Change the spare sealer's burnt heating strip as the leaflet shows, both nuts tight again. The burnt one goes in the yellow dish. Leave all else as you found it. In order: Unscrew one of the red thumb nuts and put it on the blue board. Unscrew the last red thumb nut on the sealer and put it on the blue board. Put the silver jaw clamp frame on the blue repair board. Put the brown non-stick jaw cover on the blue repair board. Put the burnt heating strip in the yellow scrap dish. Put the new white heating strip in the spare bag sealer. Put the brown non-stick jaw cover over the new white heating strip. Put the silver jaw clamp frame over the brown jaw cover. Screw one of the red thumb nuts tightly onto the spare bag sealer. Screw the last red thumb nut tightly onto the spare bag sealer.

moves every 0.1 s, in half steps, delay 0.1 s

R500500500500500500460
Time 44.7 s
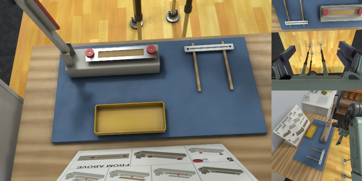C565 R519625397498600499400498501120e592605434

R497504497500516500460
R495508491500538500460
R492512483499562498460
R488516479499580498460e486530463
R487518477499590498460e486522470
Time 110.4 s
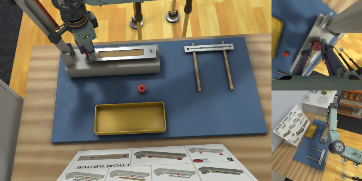C565 R458667366500600500442500582026e540627398

R500500500500386500500
R498500501500384500500
R498500501500382500500
R499500498500384500500
R499500498500384500500e502486506
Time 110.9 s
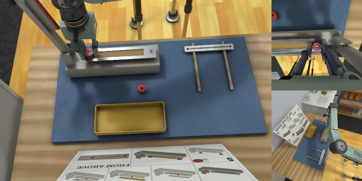C565 R458667366500600500400500491026e540622399

R499500498500380500500
R499500498500380500500
R499500498498380501500
R499500498498382501500
R499500498498388501500
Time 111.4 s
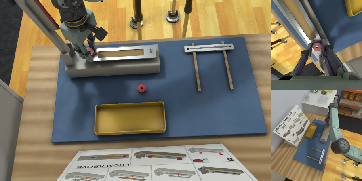C565 R458667366500600500462500408026e540617401

R499500498498430501500
R499500498500474500500
hold
hold
R499500498498502501515
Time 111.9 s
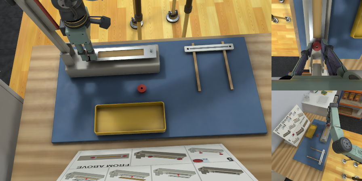C565 R458667366500600500504500400026e540613402

R500500500498502501508
hold
R502500499500500500500
R502500499500508500500
R500500500500548500500
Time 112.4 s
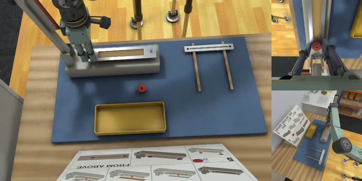C565 R458667366500600500503500400034e540613402

R500500500500592500500
R500500500500612500500
R500500500499618498500e498530488
R500500500499618498500
R500502500500618500500
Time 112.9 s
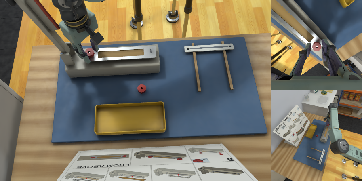C565 R458667366500600500425499434034e541618400

R500500500502620499500
R500500500499618498500
R498500501500618500500
R500500500500616500500
R500500500500616500500
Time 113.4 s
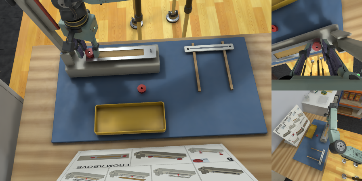C565 R458667366500600500407500537034e540624399

R500500500500612500500
R500500500500572500500
hold
hold
hold
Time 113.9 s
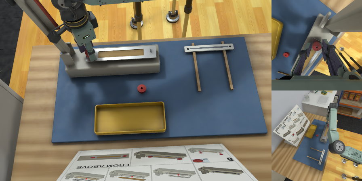C565 R458667366499600500448499585034e540627398

R500500500499500498486
hold
R500500500500500500500
hold
hold
hold
